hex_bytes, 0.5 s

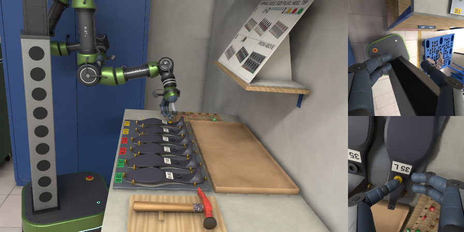R 16 479 1319, 0 100 0, -44 0 90, 21, tips 0 -20 132, 12 18 131, -12 18 130. L -360 389 1601, 15 91 -39, -4 -39 -92, 58, tips 0 39 146, 12 -37 147, -12 -37 147. Base. Camera 1321, 3 33 94, 100 -9 0

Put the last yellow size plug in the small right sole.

44CA4B7928038043F7D6E8008087EA8008008008008008007FC8027FF80080080089B800800800800800800800800800800800800
